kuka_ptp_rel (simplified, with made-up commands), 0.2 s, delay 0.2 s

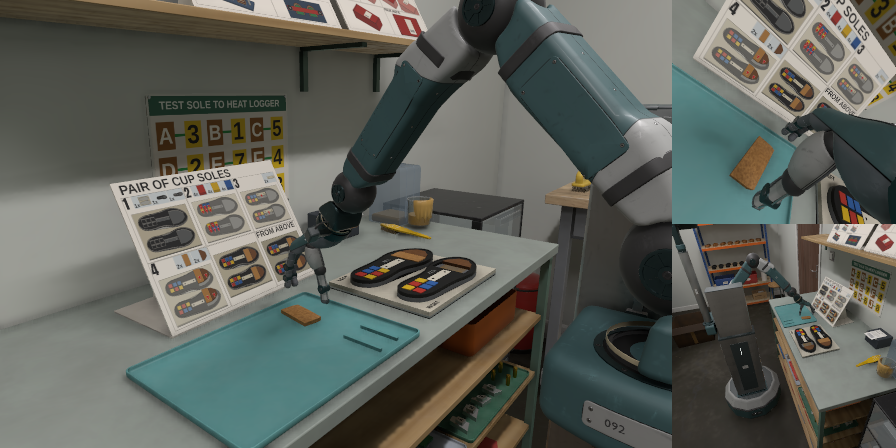R joints 100 35 106 2 1, -23 -587 59, 1 0 -100, -17 -98 0, 91, tips 15 -7 124, 24 100 125, 7 99 125. Torso joints 630. Base. Camera 637 28 422, -75 -61 -25, -63 77 0

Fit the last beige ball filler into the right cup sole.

PTP_REL {A1 -0.06, A2 -0.01, A3 0.02, A4 -0.01, A5 0.03}
SET_base({forward 2.3, left 0.0, turn_left 0.05})
